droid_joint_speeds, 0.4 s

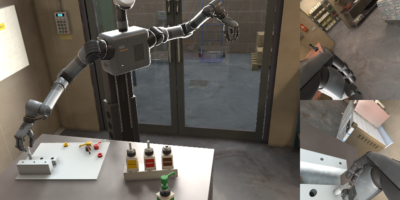R joints -46 27 39 103 27 -51 39, 130 -719 989, 1 0 -100, 35 -94 0, 25, tips 17 26 123, 25 67 124, 6 68 124, -13 40 67. L joints -25 81 54 118 74 -91 37, 426 538 1379, 0 0 -100, -90 -44 0, 5, tips 17 -36 124, 24 -57 125, 6 -57 125, -13 -40 67. Torso joints 856. Base. Camera 1709 -929 1906, -75 49 -43, 57 82 -7

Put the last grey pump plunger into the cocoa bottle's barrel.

[0.02, 0.00, -0.02, -0.03, -0.01, 0.02, 0.00, 0.74, 0.000, 0.004, 0.000, 0.000, 0.000, 0.000, 0.000, -0.004, 0.000, 0.000, 0.000, 0.000, 0.00, 0.00, 0.00, 0.00, 0.00, 0.00, 0.00, 0.95, 0.000, 0.000, 0.000, 0.000, 0.000, 0.000, 0.000, 0.000, 0.000, 0.000, 0.000, 0.000, 0.000, 0.000, 0.000, 0.000]
